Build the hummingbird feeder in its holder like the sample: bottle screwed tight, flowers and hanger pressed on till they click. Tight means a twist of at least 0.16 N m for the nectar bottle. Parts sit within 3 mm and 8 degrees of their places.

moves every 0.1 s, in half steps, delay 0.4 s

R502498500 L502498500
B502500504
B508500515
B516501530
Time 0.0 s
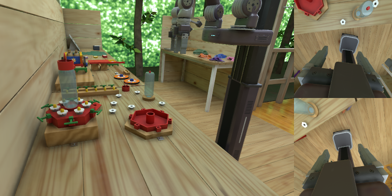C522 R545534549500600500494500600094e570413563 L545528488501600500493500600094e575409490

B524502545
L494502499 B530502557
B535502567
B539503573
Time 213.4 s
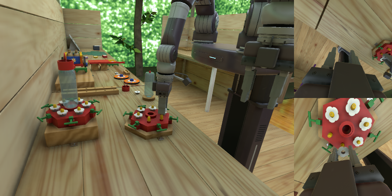C522 R518580415500600500527500596036e538464446 L563539344500600500428500569044e579421376

hold
R499502502
R498506501
R499510502
R499516502
R501522502
R501526502
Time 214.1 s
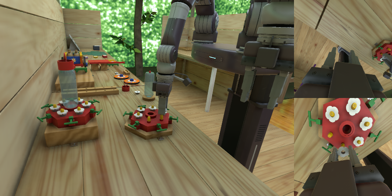C522 R518581415500600500527500596036e538464446 L564539344500600500428500569044e579421375

R501524502
R501522502
R501518502
R501518502
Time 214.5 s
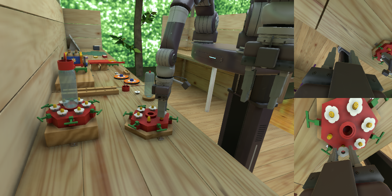C522 R518584415500600500527500596036e538468445 L564539344500600500428500569044e579421375

R501516502
R501518502
hold
R503518503
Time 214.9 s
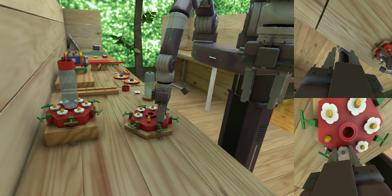C522 R517589415500600500527500596036e537472444 L564539344500600500428500569044e579421375

hold
hold
hold
R503510503
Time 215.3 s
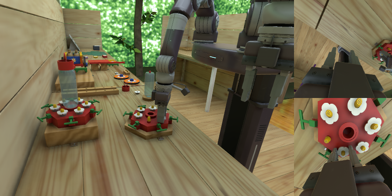C522 R517590415500600500527501596036e537473444 L564539344500600500428500569044e579421375

R503504503
R503498503
R503492503
hold
hold
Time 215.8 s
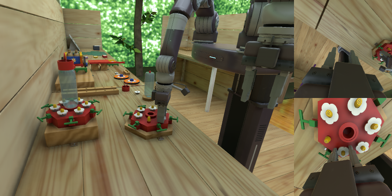C522 R517590415500600499527501596036e537472444 L564539344500600500428500569044e579421375

hold
hold
hold
hold
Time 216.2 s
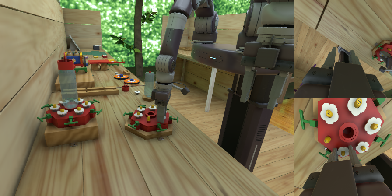C522 R517589415500600500527500596036e537472444 L563539343500600500428500569044e579421376

hold
R502500501
R502504501500500500510
R503504503500500500508
R503500503
R501498502
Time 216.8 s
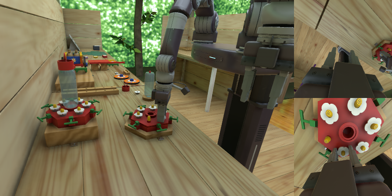C522 R517589415500600499527501596036e537471444 L563539344500600500428500569044e579421375

hold
R499492502
R501482502
R501472502
R501462502
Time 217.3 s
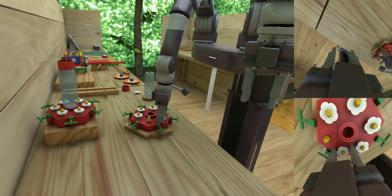C522 R518590415500600500527500596044e537472444 L564539344500600500428500569044e579421375

R494438507500504500500
R481416513500510500512
R460414528502516501500
R439426542502518501500
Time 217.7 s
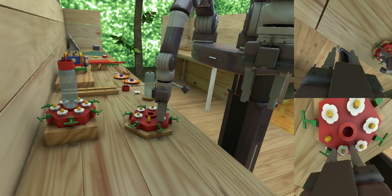C522 R517587415500600499527501596044e537470445 L563539344500600500428500569044e579421375

R421448553501520498500
R411466561501524498500
R405484565502526501500
R404494567502526501500
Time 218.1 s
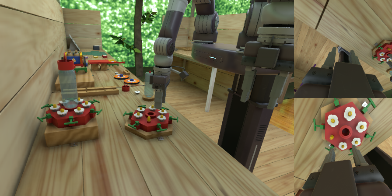C522 R513572417500600499533501595056e537458450 L564539344500600500428500569044e579421375

R407498572502526501500
R411500580501528502500
R417498588501528502500
R424498594499530502500
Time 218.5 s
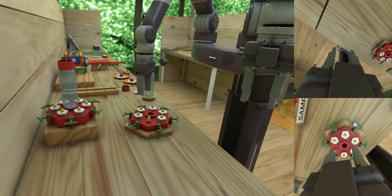C522 R495564429500600499548500588056e529454459 L563539344500600500428500569044e579421375

R436500600500530500500
R451500606501530502500
R470500614501530502500
R488498617502530501500
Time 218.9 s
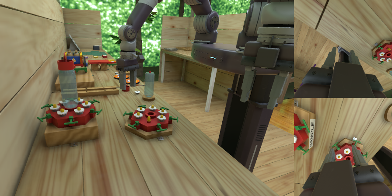C522 R477564444500600500563500577056e519457469 L563539344500600500428500569044e579421375

R506500617502530501500
R523500618502530501500
R537500613500530500500
R546500612500528500500
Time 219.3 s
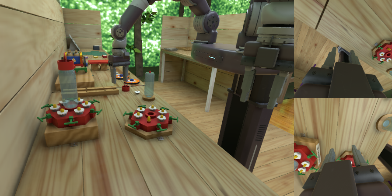C522 R466564465500600499579500562056e513457481 L563539344500600500428500569044e579421375

R551504609502528501500
R551510607502528501500
R549528600502526499500
R547550594502524499500
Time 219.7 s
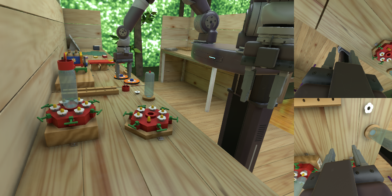C522 R469564489500600499590500544056e513453495 L563539344500600500428500569044e579421375

R538574576502522501500
R530590559500520500500
R520598537500518500500
R512592522502516501500
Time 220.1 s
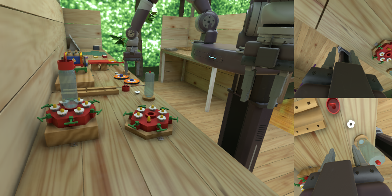C522 R479567510500600499597500525056e516451508 L564539344500600500428500569044e579421375

R507572511502510501500
R505548504502504501500
R504524499
R502508499
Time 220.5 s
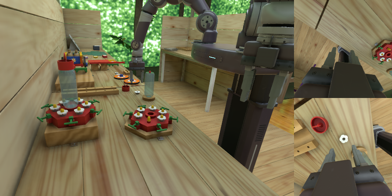C522 R485584523500600499599500511056e513464517 L563539344500600500428500569044e579421375

hold
hold
hold
hold
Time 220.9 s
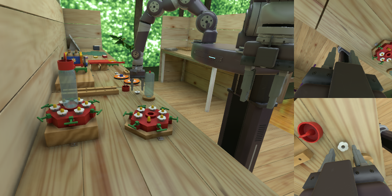C522 R485595524501600500600499507056e510473519 L563539344500600500428500569044e579421375

hold
R502510507500504500500
R503520511500506500500
R503526509
R503524505
R503514503
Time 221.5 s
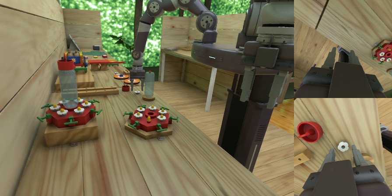C522 R485596524500600500600500507056e510473518 L563539344500600500428500569044e579421375

R502504501
hold
R502498501499500502460
R502498501499500502460
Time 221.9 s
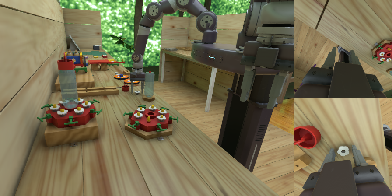C522 R486601526501600500600499504056e509478520 L563539344500600500428500569044e579421375

R502498501500500500460
R500498500500500500490
R500498500500500500490
R502498501500500500490
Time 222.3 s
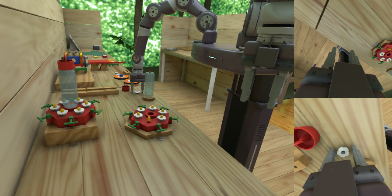C522 R486601526500600500600500504054e509479520 L563539344500600500428500569044e579421375

hold
hold
hold
hold
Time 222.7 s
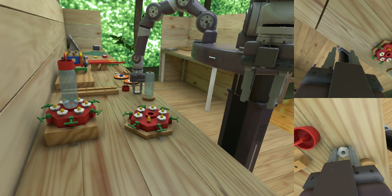C522 R486601526500600500600500504036e509479520 L563539344500600500428500569044e579421375

R500482500500498500500
R501462498500494500500
R502436494500482500500
R502416486500470500500
R500402471500460500500
R499400454501452498500
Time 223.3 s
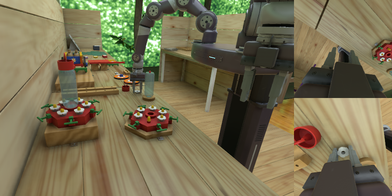C522 R485599526500600500600500505036e510478520 L563539344500600500428500569044e579421375

R498414430499446498500
R496432411499442498500
R495458398498438499500
R496476390498436499500
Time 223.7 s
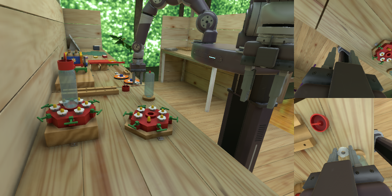C522 R485582522499600500596501527036e513463517 L564539344500600500428500569044e579421375

R497490386498434499500
R500496383498432499500
R504500384498430499500
R506500383498428499500
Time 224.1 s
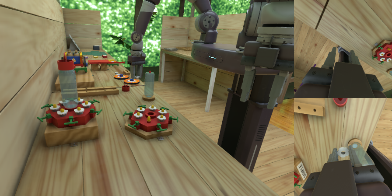C522 R484569503500600501576500565036e517451504 L563539344500600500428500569044e579421375

R512500385498430499500
R516500386498430499500
R521500387498430499500
R526500387498430499500
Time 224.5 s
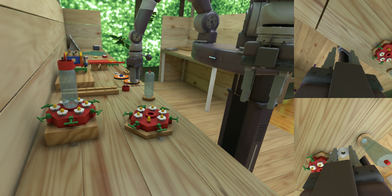C522 R484569479500600501537499593036e518451489 L563539344500600500428500569044e579421375

R532498388498434499500
R535500390498436499500
R537500392498438499500
R541504393498440499500
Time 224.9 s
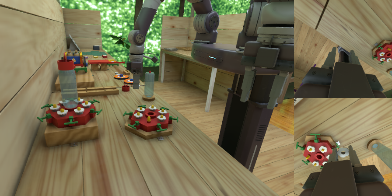C522 R488569455500600501488499599036e521453474 L564539344500600500428500569044e579421375

R543510394498444499500
R541522398498450499500
R534536414498458499500
R525548437498466499500
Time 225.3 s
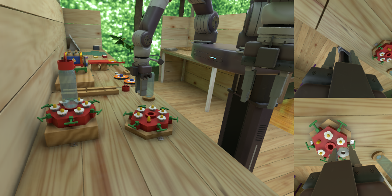C522 R495569432500600501445499584036e526456461 L564539343500600500428500569044e579421375

R515546465498478499500
R508538486
R503522497
hold
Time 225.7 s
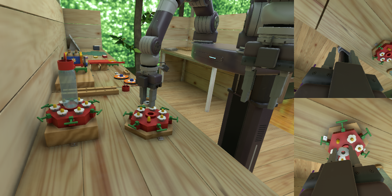C522 R502575413500600501421499561036e531463449 L564539343500600500428500569044e579421375

hold
hold
hold
hold
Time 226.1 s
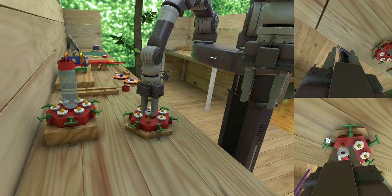C522 R504581409500600500417500556036e532471445 L563539344500600500428500569044e579421376

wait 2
R501506502
R502516501
R502524501
R502526501
R501524502
R501522502
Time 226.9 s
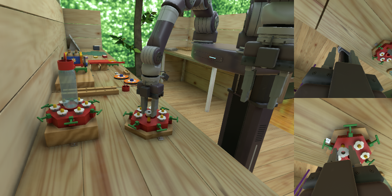C522 R504582409500600500417500556036e531472445 L564539344500600500428500569044e579421375

R501518502
R501518502
R501516502
R501518502
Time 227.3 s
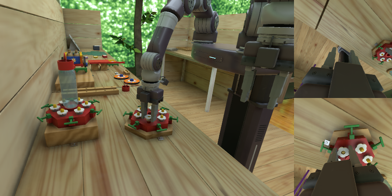C522 R504587409500600501417500556036e531476444 L563539344500600500428500569044e579421375

R501520502500498500500
hold
hold
hold
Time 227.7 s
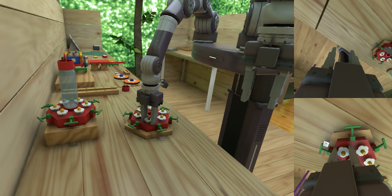C522 R504590409500600500417500556036e530479444 L564539344500600500428500569044e579421375

R501512502
R503502503
R503496503
R501492502
R501490502
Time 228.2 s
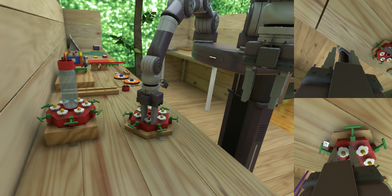C522 R504590409499600500417499555036e530479444 L564539344500600500428500569044e579421375

hold
hold
hold
R501498502
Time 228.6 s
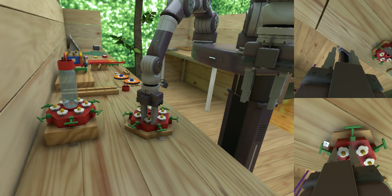C522 R504590409500600500417500555036e531478444 L563539343500600500428500569044e579421375

hold
hold
hold
hold
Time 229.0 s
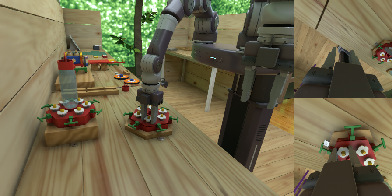C522 R504589409500600500417500555036e531477444 L564539344500600500428500569044e579421376

hold
hold
R501498504
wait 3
R503500503
R503504503500500500510
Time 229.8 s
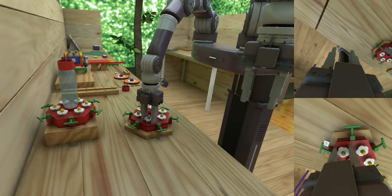C522 R504589409500600500417500555036e531477444 L563539344500600500428500569044e579421375

R501504502500500500508
hold
hold
hold
R502492501
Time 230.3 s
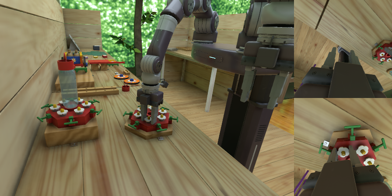C522 R504590409500600500417500555045e531478444 L564539344500600500428500569044e579421376

R502482501
R501472502
R501462504
R502436507500498500500
R503412511500496500540
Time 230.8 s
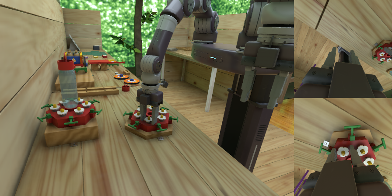C522 R504589409500600500417500555044e531478444 L563539344500600500428500569044e579421375

R501398523500494500500
R502398540501492498500
R502410563501490498500
R502426582500488500500
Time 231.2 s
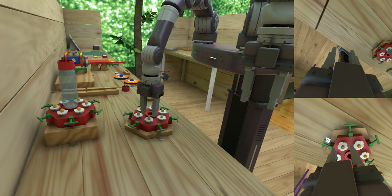C522 R504579410500600500416500554045e532470445 L563539344500600500428500569044e579421375

R502448599502488501500
R503468607502488499500
R503486614502488499500
R505494614502486499500
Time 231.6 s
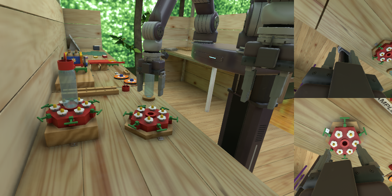C522 R504559419500600499413500549084e534452453 L564539344500600500428500569044e579421375

R505498614502486499500
R505500616500486500500
R504500618500488500500
R505500616502488501500
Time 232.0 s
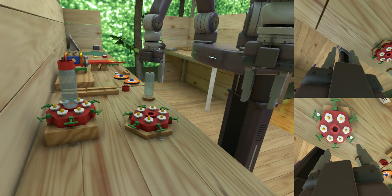C522 R504554441500600499409500541084e536441467 L564539344500600500428500569044e579421375

R503500616502488499500
R503498616502488501500
R503498616502490501500
R505500614502490501500
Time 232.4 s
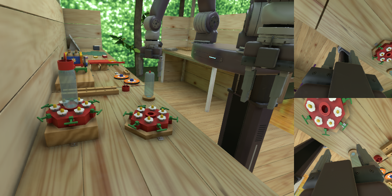C522 R504554464500600499405500532084e535436479 L564539344500600500428500569044e579421375

R504500604502492499500
R503500589502494501500
R500504561504496501500
R502506536
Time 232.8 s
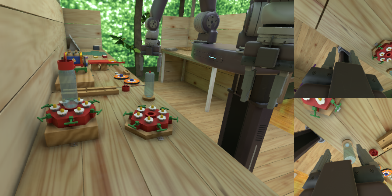C522 R504554488500600499403500525084e535434493 L564539344500600500428500569044e579421375

R501504517
hold
R501500502500500500500
hold
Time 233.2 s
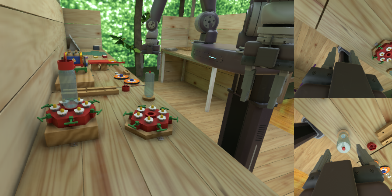C522 R505554503500600499402500521084e534434503 L564539344500600500428500569044e579421375

hold
hold
hold
hold
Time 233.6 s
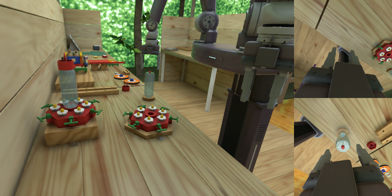C522 R505555504500600500402500521084e534434503 L564539344500600500428500569044e579421375

R500500500
hold
hold
hold
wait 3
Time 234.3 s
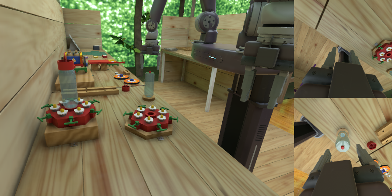C522 R505555504500600500402500521084e534434503 L564539344500600500428500569044e579421375

R502510499
R502522499
R502536499
R502546501
R502552501
R502552501
R502540501
R504528501
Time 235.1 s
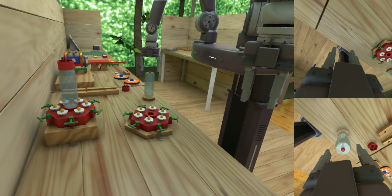C522 R505559504500600500402500521084e531437503 L564539344500600500428500569044e579421375

R502512501
hold
hold
R501500502500500500460
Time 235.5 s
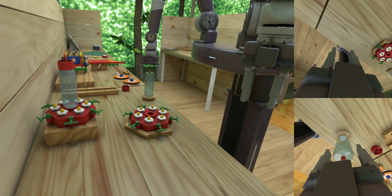C522 R505570504501600500402501521084e524446504 L563539344500600500428500569044e579421375

R501500502500500500460
R501500502500500500460
R502498501500500500490
R502498501500500500490
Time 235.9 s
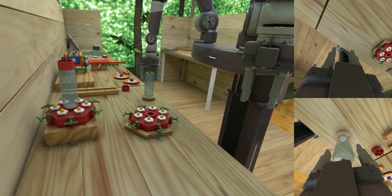C522 R505571504500600500402500521084e524447503 L564539344500600500428500569044e579421375

R502498501500500500490
hold
hold
hold
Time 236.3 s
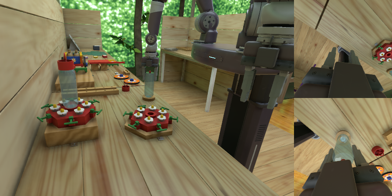C522 R505572504500600500402500521058e523447504 L563539344500600500428500569044e579421375

hold
R501492502
R501484502
R502474501
R501462498499498502500
R501442490500484500500
R503424476500466500500
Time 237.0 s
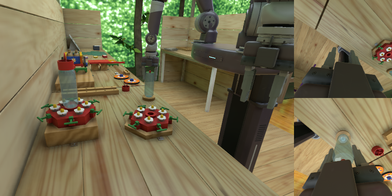C522 R505571504500600500402500521058e524447504 L563539344500600500428500569044e579421375

R502426451500448500500
R502438425500434500500
R502458411499428498500
R502474404499424498500
